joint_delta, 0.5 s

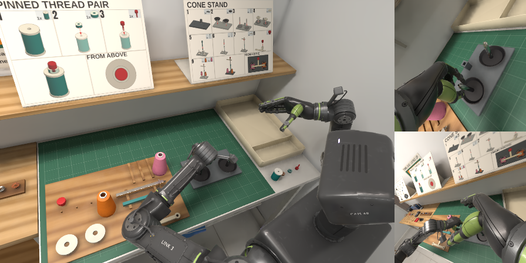R joints 33 51 22 138 90 -85 87, 357 -202 1183, 16 90 -42, 99 -17 0, 96, tips 15 -12 123, 21 106 124, 4 106 125, -13 107 122, -28 104 102. L joints 60 19 -65 107 43 -80 35, 465 -36 894, 2 1 -100, -77 64 -1, 6, tips 7 -32 124, 23 -61 125, 7 -45 69, -10 -42 62, -22 -41 56. Torso joints 380. Base. Camera 43 415 1681, 53 -48 -70, -56 -81 14

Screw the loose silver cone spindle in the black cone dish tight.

Rt500500500i500500500m500500500r500500500l500500500 L500500500500500500500494t510486497i494514497m500500499r500500500l500500500 B500500500
